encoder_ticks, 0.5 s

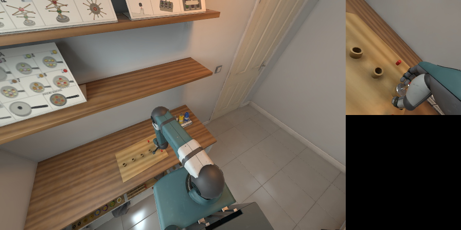R joints -14 81 102 -40 0, 517 128 45, 0 0 -100, 97 24 0, 44, tips 15 18 124, 21 76 125, 4 76 125. Torso joints 931. Base. Camera 13 148 1059, 61 -21 -76, -33 -94 0
1891,2973,3203,1597,2049,44,15,18,124,21,76,125,4,76,125,931,0,0,2048

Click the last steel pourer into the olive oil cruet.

1890,2973,3203,1596,2049,20,15,30,124,21,64,125,4,64,125,931,0,0,2048
